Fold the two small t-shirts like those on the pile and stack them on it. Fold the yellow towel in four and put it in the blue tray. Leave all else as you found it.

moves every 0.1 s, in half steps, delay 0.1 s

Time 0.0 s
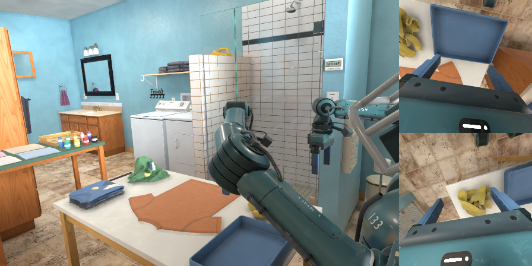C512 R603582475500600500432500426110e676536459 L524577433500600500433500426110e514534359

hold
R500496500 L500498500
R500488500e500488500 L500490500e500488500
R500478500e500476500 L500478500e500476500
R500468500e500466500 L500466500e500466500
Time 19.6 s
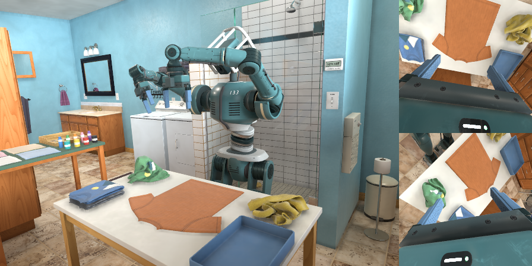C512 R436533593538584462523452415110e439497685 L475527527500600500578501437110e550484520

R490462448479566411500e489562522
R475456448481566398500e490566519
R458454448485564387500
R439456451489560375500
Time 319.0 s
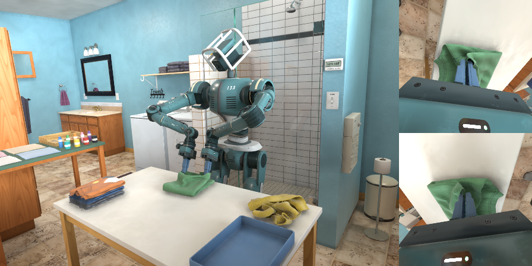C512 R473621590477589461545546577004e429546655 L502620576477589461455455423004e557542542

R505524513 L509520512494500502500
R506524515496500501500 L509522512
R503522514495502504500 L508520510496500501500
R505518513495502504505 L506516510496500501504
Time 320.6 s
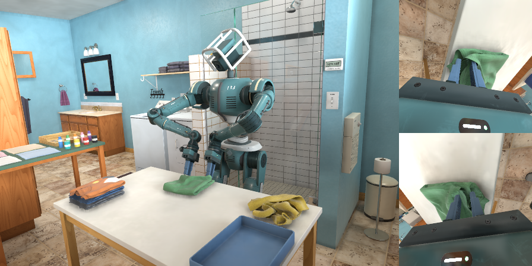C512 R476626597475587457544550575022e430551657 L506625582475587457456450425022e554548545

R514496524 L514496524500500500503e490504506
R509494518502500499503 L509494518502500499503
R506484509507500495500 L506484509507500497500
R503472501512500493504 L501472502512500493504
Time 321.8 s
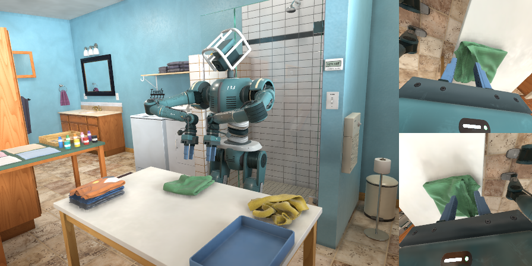C512 R479605602487597478548526584040e426536657 L509603587487597478451474417040e560536539

R500500500 L500500500
hold
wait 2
L500502500
hold
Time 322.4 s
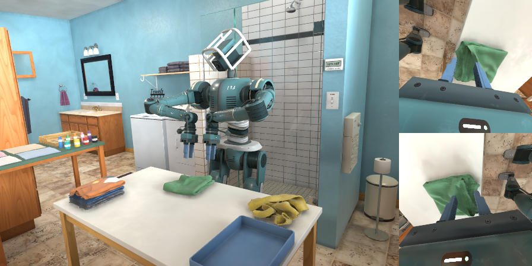C512 R479604602488597479549524584040e426535657 L509602587488597479451476416040e560535539

hold
hold
B505500500
B516500500
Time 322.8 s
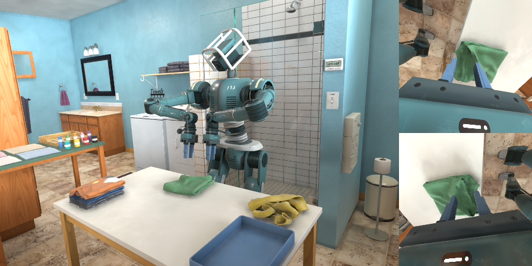C512 R479604602488597479549524584040e426535657 L509603587488597479451476416040e560535539

B532500500
B545500500
B552500500
L499502498 B552500500
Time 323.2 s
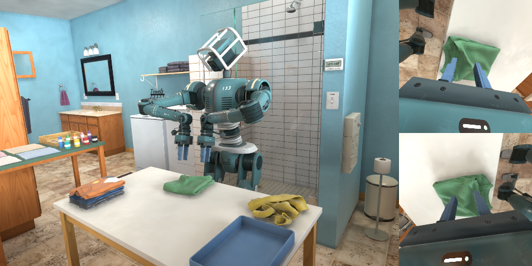C512 R470604591488597479549525584040e419535648 L500603576488597479451476416040e553535530

B544500500
B531500500
B513500500
hold
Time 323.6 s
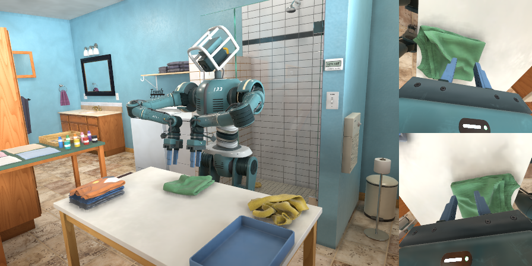C512 R459604577488597479549524584040e407535633 L489603562488597480451477416040e541535516

hold
hold
hold
hold
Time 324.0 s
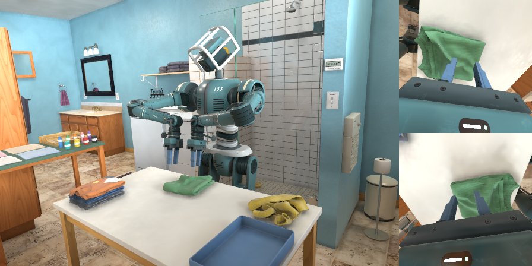C512 R460604578488597479549524584040e407535633 L489603563488597479451476416040e541535515

hold
R499506492507500495500 L496508491507500495500
R496514480516500491503 L493516481516500491503
R495520472519500488500 L491520473520500490500
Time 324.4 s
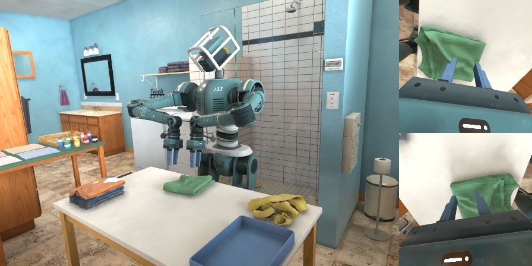C512 R459605577490598482549520585040e407535632 L489604562490598483450480415040e541536515

R495522472519500488500 L490522470520500490504
R494522470519500488500 L489526468519500488500
R494524468519500488500 L489528468519500488500
R493524466519500488500 L488526466518500491500
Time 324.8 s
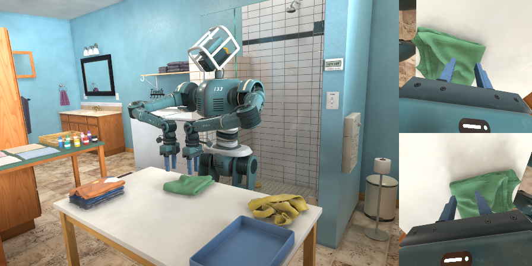C512 R458610570498600497550503586043e409537627 L487609555499600497449497414044e547538514

R494524468518500491503 L488526466518500491503
R494524470518500491500 L490526470518500491500
R495522472519500488500 L491524471517500489500
R494518474519500488500 L490520476519500488500
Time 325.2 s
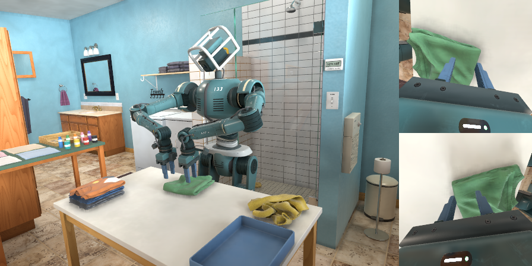C512 R457615564506599511550487586046e414540620 L484615549506599511450513414047e548541514

R496516480517500489500 L492516480518500491500
R497508488 L496508489510500494500
R499502496502500499500
L500500500
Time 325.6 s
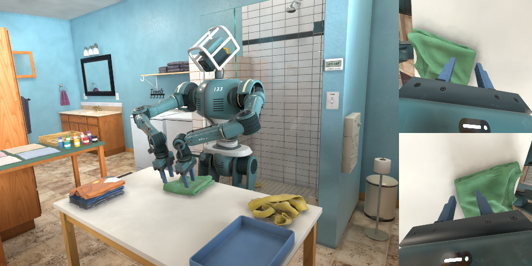C512 R456617560513597521549476584046e418543614 L483617545513597521451525416047e547544515

hold
R500502500
R500512500 L500510500
R498522501 L498520501
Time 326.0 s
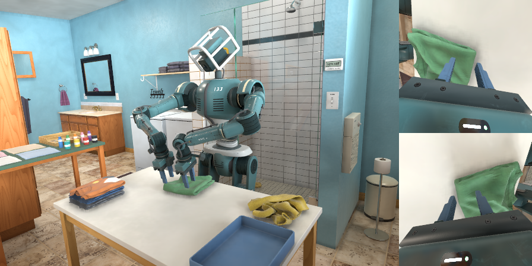C512 R456618560512597520549476584046e418543614 L483618545512597521451524416047e546544515

R496530500 L498530501
R496534500 L499534503500500500497
R497536499 L499534503
R497534499500500500497 L498532501
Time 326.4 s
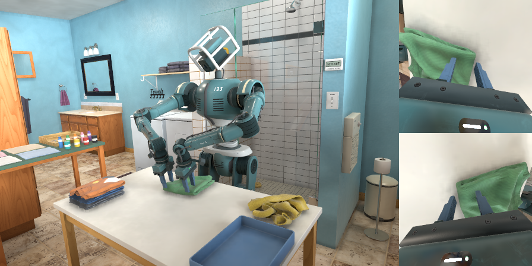C512 R455624560512597521549476584046e420546614 L483624546513597521451525416044e545547516

R497530499 L498528501e493508505
R498524501 L498524501
R498514501e503500497 L498512501
hold
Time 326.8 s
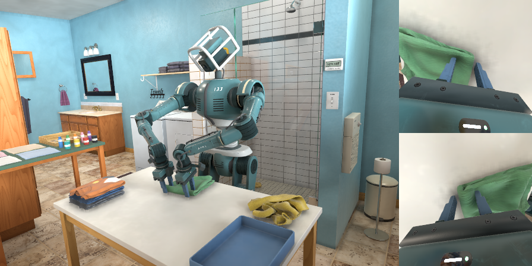C512 R455630560512597521549476584043e421550614 L482630546513597521451525416044e544549517

L500500500
hold
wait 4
L501500502
hold
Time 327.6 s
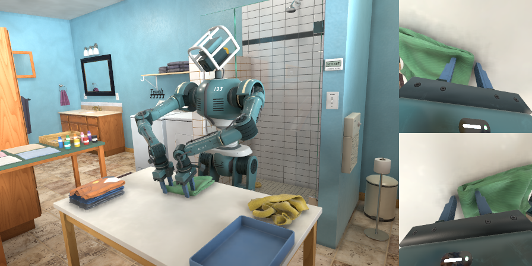C512 R455630560512597521549476584043e421549614 L482630546513597521451525416044e544549518

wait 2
R501500502 L501498502
R502500506500500500496 L502498506500500500495
R502500506 L502500506
R504500505500500500494 L504500505500500500490
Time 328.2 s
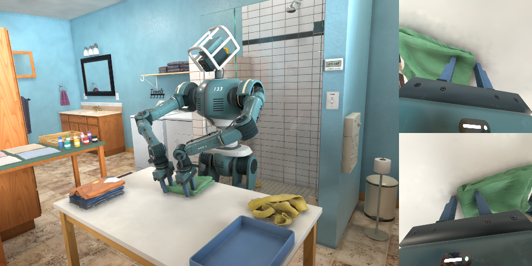C512 R455630561512597521549476584039e421549614 L483629547513597521451524416044e544549517

R504500505 L504500505
R502498506500500500495 L504500505500500500490
R502498506 L502500506500500500490
R502500506500500500494 L502500506500500500490
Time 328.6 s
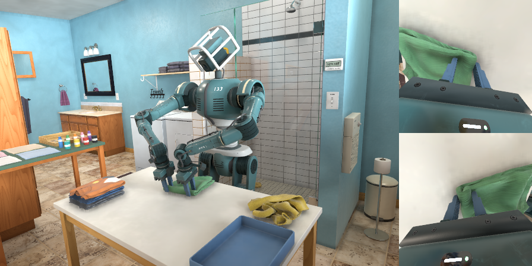C512 R456630562512597521549476584028e421549615 L483629548513597521451524416034e545549517

R504500505 L503498507
R504500505500500500495 L505498507500500500493
R503500507 L504500505
R503500507 L502500506
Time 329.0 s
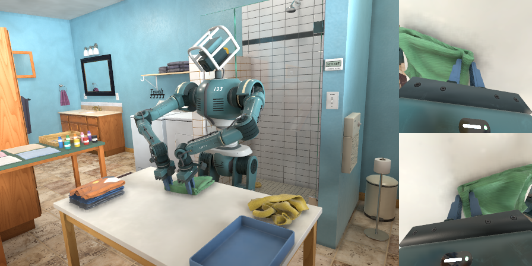C512 R456630563512597520549476584018e420549615 L484629549512597521451524416018e545549517

hold
L501500502
R500500500502500499491 L500500500500500500491
R500500500500500500491 L500500500500500500491
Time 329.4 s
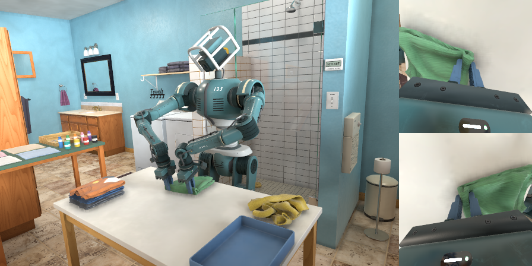C512 R457630564512597520549476584018e420549616 L484629550512597521451524416018e545549517

R500500500500500500495 L500500500500500500495
R500500500500500500495 L500502500500500500495
R500500500500500500495 L500502500500500500495
R500502500
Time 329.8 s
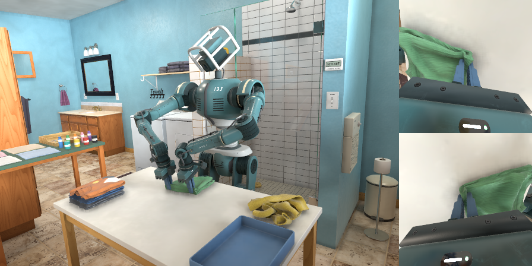C512 R457630564513597521549476584008e420549616 L484629550512597521451524416007e545549517

hold
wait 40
R501490502 L501492502
R501478504 L503480501
R501470504 L503470501
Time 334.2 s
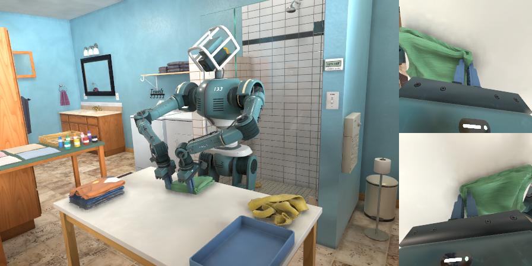C512 R457629564512597521549476584007e419549616 L484628550512597521451524416007e545549517

R503464503 L501464504
R501460504 L501462504
R501460504 L501462504500500500500
R502458506497500503500 L501458504496500501500
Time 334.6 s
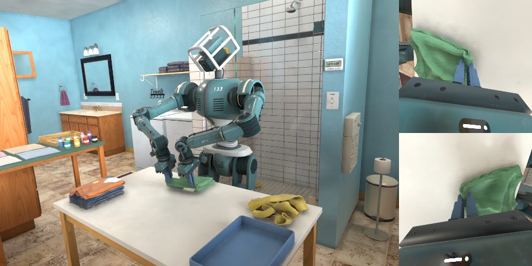C512 R457621565512597520549476584007e417545617 L485621550512597521451524416007e547546516

R502452506491498506500e483466511 L502454506491500506500
R501450508490500506500 L502450506488500507500e504462490
R500448506490500506500 L503448507490500506500
R500446506490500506500 L501446508490500506500
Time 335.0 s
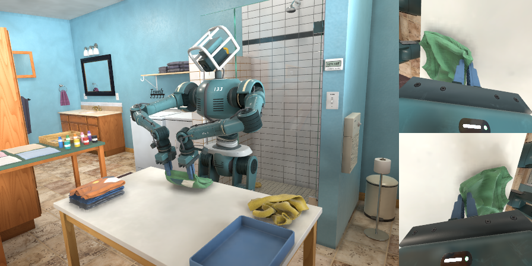C512 R458612566509598516550482585007e414539619 L485611551509598515450518415007e548540514

R500446506490500506500 L500446506490500506500
R500444506488500507500 L500444504490500506500
R500444506488500507500 L500444506489500504500
R500446506490500506500 L499444507489500504500
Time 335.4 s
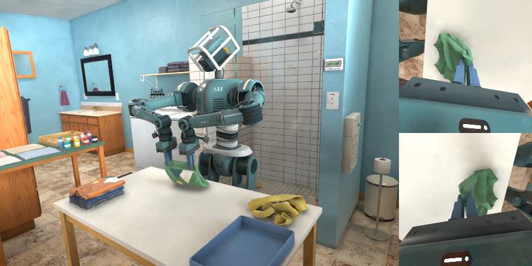C512 R458600567504600507550492586007e411533623 L486599553504600507450508414007e549533512

R498446505490500506500 L498446505488500507500
R494446502488502509500e492462512 L494446500487502510500
R491446499485504510500 L490446497485506510500
R488444496483506511500 L484444493485506510500
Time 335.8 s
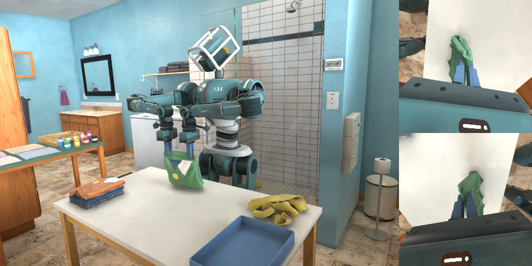C512 R457588568499600498551502586007e409526626 L485588554498600498449498414007e548526512

R483444496485506510500 L479444491485506510500
R480442493485506510500 L475442486483506511500
R477444492485506510500 L472442483483506511500e491456506
R477446492483506511500 L471446481483506511500
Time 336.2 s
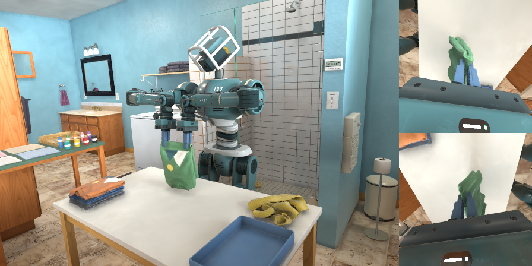C512 R454575567491599486554517583007e408519629 L481575552490599487446483418007e546519513

R477446490484506513500 L470446480483506511500
R478450489484506513500 L473450481483506511500
R479456491483506511500 L474454483483506511500
R482462492483506511500 L477460486483506511500
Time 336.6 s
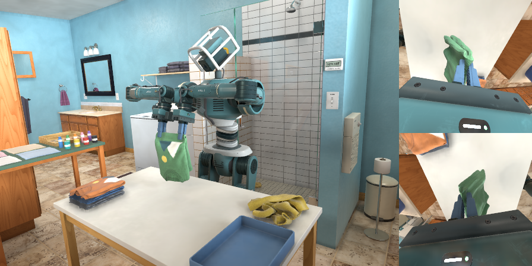C512 R449564565481595475555531577007e407513632 L475564548481595475444469423007e544511514

R485468495485506510500e499478513 L483468490485506510500
R492480497491504506500 L491482495490504506500
hold
hold
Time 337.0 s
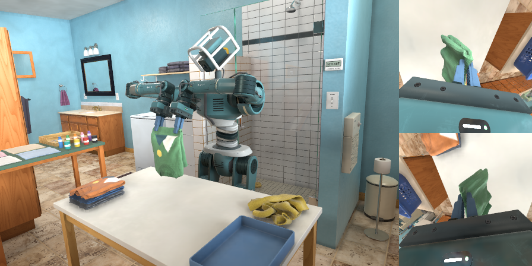C512 R446557564474591467556542572007e407509635 L471557545474591467444458429007e543507515

hold
hold
hold
hold
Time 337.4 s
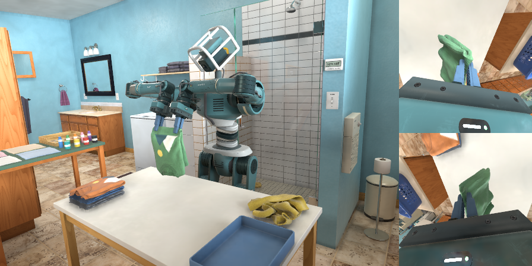C512 R446557564474591467556542571007e407509635 L471557545474591466444458429007e543507516

hold
hold
hold
hold
